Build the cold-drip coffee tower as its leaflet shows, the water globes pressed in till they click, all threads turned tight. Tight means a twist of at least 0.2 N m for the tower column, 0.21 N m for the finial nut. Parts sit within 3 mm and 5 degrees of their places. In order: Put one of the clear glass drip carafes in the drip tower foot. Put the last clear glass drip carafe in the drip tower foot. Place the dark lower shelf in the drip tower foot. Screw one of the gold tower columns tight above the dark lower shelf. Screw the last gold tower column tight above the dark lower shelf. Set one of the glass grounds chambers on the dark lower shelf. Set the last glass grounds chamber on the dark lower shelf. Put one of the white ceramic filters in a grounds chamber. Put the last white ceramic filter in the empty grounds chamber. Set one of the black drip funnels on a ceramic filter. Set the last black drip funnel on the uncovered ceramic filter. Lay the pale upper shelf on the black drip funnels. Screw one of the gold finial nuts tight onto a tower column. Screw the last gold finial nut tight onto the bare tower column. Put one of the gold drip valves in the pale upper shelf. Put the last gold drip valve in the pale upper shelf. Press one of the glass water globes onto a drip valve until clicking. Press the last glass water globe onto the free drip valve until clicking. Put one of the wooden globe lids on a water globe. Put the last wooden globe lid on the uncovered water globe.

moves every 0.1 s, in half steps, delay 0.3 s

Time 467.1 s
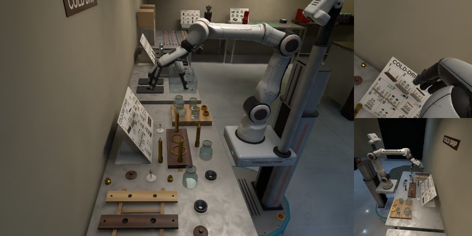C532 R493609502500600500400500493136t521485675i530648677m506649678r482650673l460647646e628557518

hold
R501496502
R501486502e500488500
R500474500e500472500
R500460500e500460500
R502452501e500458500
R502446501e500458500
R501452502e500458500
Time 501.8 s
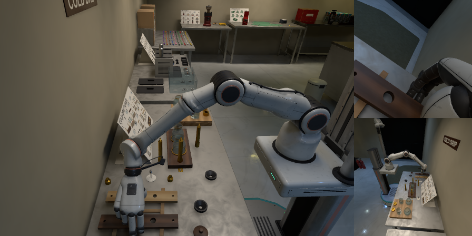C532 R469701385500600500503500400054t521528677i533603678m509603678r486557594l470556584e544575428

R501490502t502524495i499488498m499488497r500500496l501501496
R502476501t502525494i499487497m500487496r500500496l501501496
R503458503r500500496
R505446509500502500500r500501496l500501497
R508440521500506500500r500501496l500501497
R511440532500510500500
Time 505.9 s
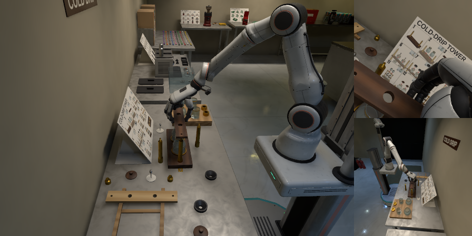C532 R507658506500600500400500493050t522530676i534602678m509602678r485561580l469560572e598525463

R501508496499500498500
R501508496
R499510498
R502514499
R502518499
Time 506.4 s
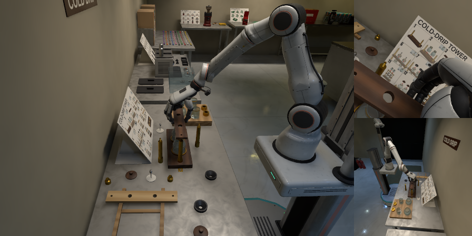C532 R507659506501600500400501493050t522530676i534602678m509602678r485561580l469560572e597525464

R502518499
R502514499
R502506499
hold
hold
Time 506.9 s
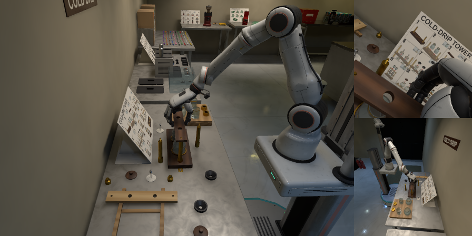C532 R507664505501600499400501493050t522530676i534602678m509602678r485561580l469560572e595527466

hold
R502500499t500519496i499490498m499491497
Rt500506499i500497499m500497499
Rt500499500i500501500m500501500
Rt500499500i500501500m500501500
Rt500498500i500502500m500502500
Rt500498500i500502500m500502500
Rt500497500i500503500m500503500
hold
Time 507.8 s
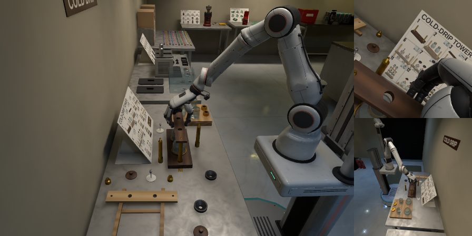C532 R507665506501600500400501493055t522528676i534604678m509604678r485561580l469560572e594527466

Rt500499500i500502500m500502500r501497504l501498505
Rr501495506l500498504
R501496498t500498500i500503500m500503500r501499507l500497508
R501484498t500495500i500505500m500505500r500499504l500499505
R499468498t500503500i500497500m500497500r500500509l501498508
R496450495500494500500t500510500i500490500m500489500
R492442488500486500500t500513500i500488500
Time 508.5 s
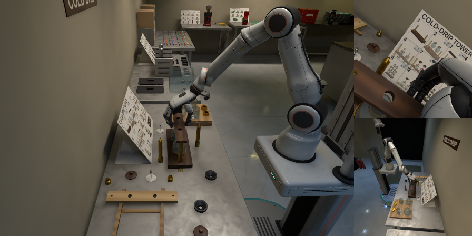C532 R507665506501600500400501493061t521525676i534607678m509608678r486557585l469557577e594527466

R483448478500476500500t500511500i500489500m500489500l501500501
R474458468500470500500t500502500i500495500m500495500
R467470462500466500500t500502500i500497500m500497500
R465480456498464501500t500498500
R464490454498464499500t500505499i499497499m500497499r499500498l500500499
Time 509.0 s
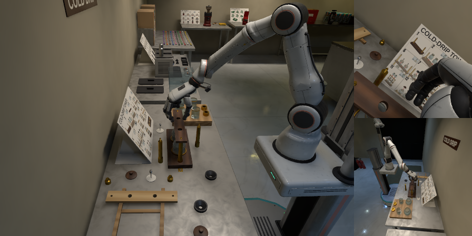C532 R505653503500600500401501483042t521535676i534598678m509598678r486557594l469555585e598524462

R462494452498464501500t500501500i500499500m500499500r499500500
R462500452498464501500t500503500i500499500m500498500
R462504452498464501500t501509499i500496500m499496499r500501497l500501497
R463510456498464501500t500501500i500501500m499500500r501500500l501500500
R465516458498466501500m500502500r500500501
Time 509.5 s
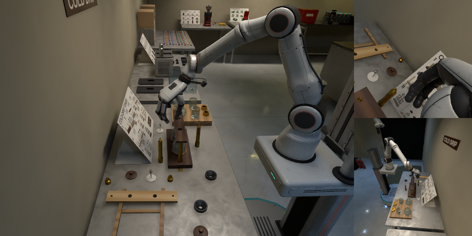C532 R495648492501600501412501452034t522538676i533593677m509594677r486557593l470555584e592527462

R470530460499468502500
R476538467499472502500l500500501
R484544480498480501500
R493542490500488500500
R501526496
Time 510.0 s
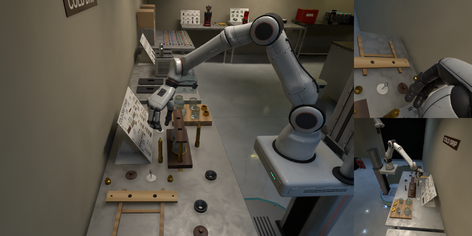C532 R485652480500600500433501426034t522539676i534595678m509594678r486557594l470555584e580534464

hold
hold
hold
hold
hold
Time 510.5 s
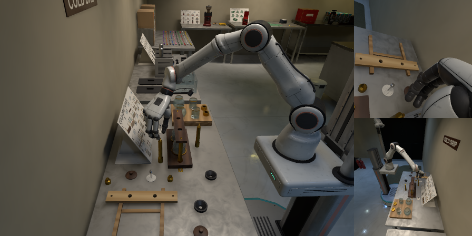C532 R483661477501600500441501419034t522539676i534595678m509595678r486557594l470555585e574540466

R501498498
hold
R501498498
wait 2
R502524499
R502550499
R502560499
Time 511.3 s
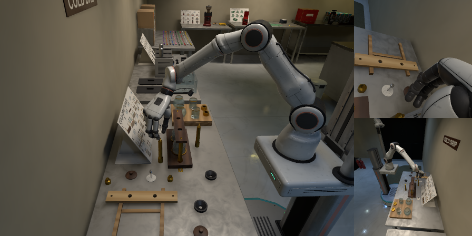C532 R483661477500600500441500419034t522539676i534595678m509595678r486557594l470555585e574540466

R502548499
R504536499
R504528499
R502518499
R502508499
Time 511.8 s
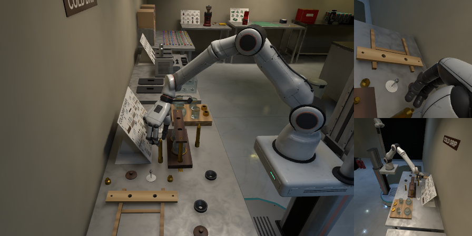C532 R483672477501600500441501419034t522539676i534595678m509595678r486557594l470555585e570544468

hold
R502500499
hold
hold
Rt500501500i500498500m500498500
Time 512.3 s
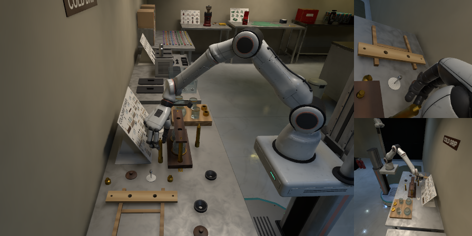C532 R483677477501600500441500419034t522539676i534595678m509595678r486557594l470555585e568546469

Rt500504500i500496500m500496500
Rm500496500
Ri500496500m500496500
Rt500503500i500496500m500496500
Ri500496500m500496500
Rt500503500i500496500m500496500
Rt499503500i500496500m500496500
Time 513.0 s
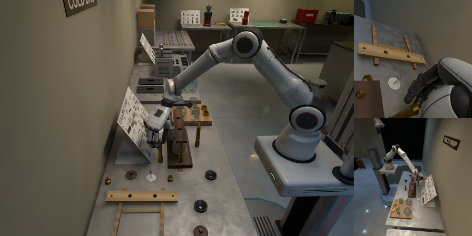C532 R483677477500600500441501419026t522543676i534590678m509590678r486557594l470555585e568547469

Ri500496500m500496500
Rt500503500i500496500m500495500
Rt500499500i500495500m500495500
Ri500495500m499500500
Rt500504499i500499499m500499499
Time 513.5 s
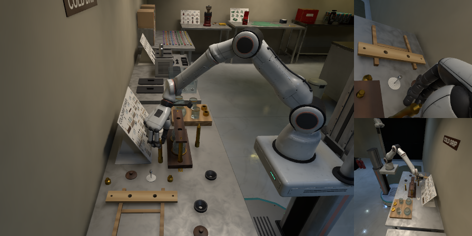C532 R483677477500600500441501419016t521546676i534584678m509584678r486557594l470555585e568547469

Rt501513497i499498499m500497498r500501497l501501497
Rt502516496i499497498m500494497r500500496l501501496
Rt501511497m500495498r500500496
R502496499t501511497i499494498m499494498r500500496l501501496
R502482499t501511497r500500496
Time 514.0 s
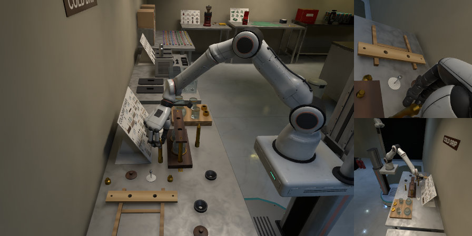C532 R483677477500600500441501419013t521547676i534582678m509582678r486558592l470556583e568547469

R502464499t501512497i498493498m499493497r500501496l501501497
R504440499500496500500t501514496m500493497r500501496l500501497
R505420496498490501500t501515495i498492497r500501496l500501497
R510404497500482500500t501517495i498491497m500492497r500501496l500501497
R515398496500476500500m500492496r500501496l500501497
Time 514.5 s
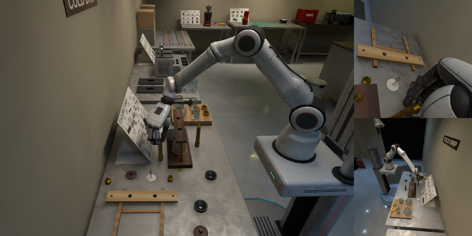C532 R483672477500600500441500419012t521548676i534582678m508581678r486558586l470557578e570545468

R521400494499474498500l500501497
R528404494499474496500r499502498
R533410493499474496500
R541414491499474498500
R551420490499474496500i499491497r500501499
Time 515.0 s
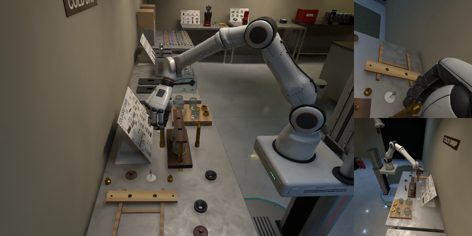C532 R487647476499600501458500409012t521548676i533582678m509581677r486559581l469559573e577537464

R561428487499476496500
R563440487499478496500
R561456487499482496500
R549484489499486496500
R537510492499490496500
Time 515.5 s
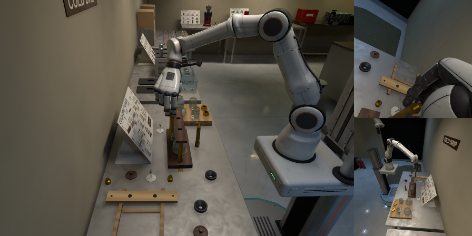C532 R499626473498600501480500402012t521548676i534582678m509581677r486561580l469559572e586529460

R524530496
R512536499
R504524499
R502506499499500498500
hold
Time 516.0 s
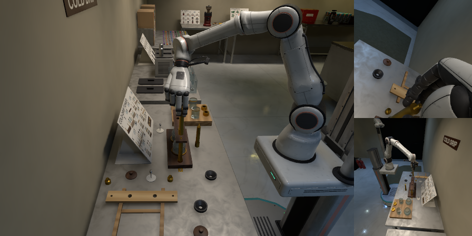C532 R509627471499600500489500401012t521548676i534582678m509581677r486561580l469559572e592525457

hold
R502500501
R502502501498500501500
R503504503
R503504503498500501500
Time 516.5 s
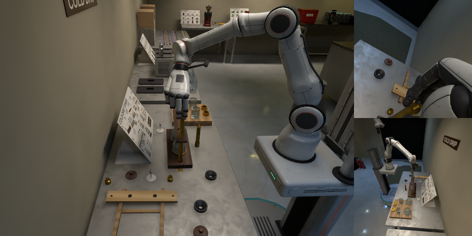C532 R509629471500600500489500401012t521548676i534582678m509581677r486561580l469559572e591526458

R502506501
R502508499
R502506499
R502504499
hold
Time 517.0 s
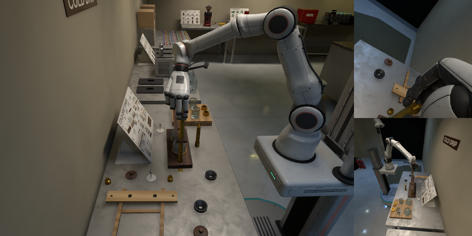C532 R509631472500600498489498401012t521548676i534582678m509581677r486561580l469559572e590527459

hold
R502500499500542500500
R504500499500586500500
R506500498501604502500
R504500499501604504500
R504500499501596504500
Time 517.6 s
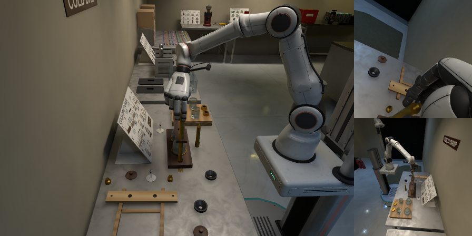C532 R509632472501600498468499405011t521548676i534582678m509581677r486561580l469559572e592526458

R505500496501588504500t503517495
R503500497503576503500
R503500497503558503500
R503500497503544503500
R503500497502540501500
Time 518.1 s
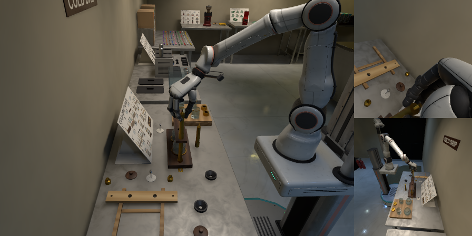C532 R510632472500600498406499465011t520549676i534581678m509581677r486561580l469559572e614517445

R503500497502540499500
R501500498502538499500
R501500498501530502500
R503500497501526502500
R501500498502524499500
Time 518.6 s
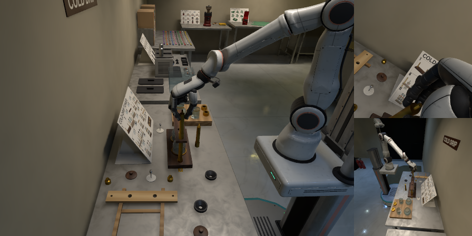C532 R510632472499600500400499506011t521549676i534582678m509581677r486561580l469559572e623515439

R501500498502524499500t504516495m499491496
R501500498500524500500
R501500498500524500500
R501500498502524499500
R501500498502524499500
